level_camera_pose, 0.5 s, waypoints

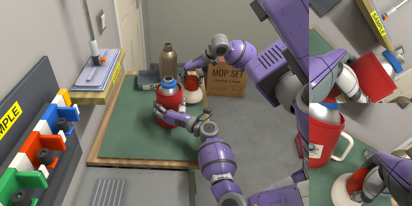R 139 634 927, 0 100 0, -94 0 35, 54, tips 16 13 124, 21 81 126, 3 83 125, -13 76 121. L 30 623 781, -16 0 99, 99 0 16, 96, tips 15 13 122, 21 -107 124, 4 -106 125, -12 -105 122. Base. Camera 1575, -3 63 78, 100 5 0
R535658482500600500406500535054t500500500i500500500m500500500r500500500 L507656445484500599599500516096t500500500i500500500m500500500r500500500 B500500500

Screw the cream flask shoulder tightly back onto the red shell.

R535636482500600500405500532039t502543487i499473494m501484497r501495499 L507656445484500599599500516089t498463502i499527505m501521501r501512502
